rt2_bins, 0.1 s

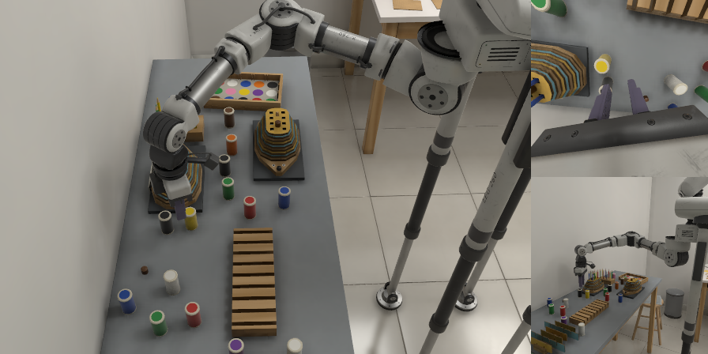R 799 122 111, 0 -1 -100, -34 94 -1, 29. Base. Camera 642 919 1032, -3 -69 -72, -100 4 0

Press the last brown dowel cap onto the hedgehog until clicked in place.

0 140 143 126 128 128 121 182 128 128 128
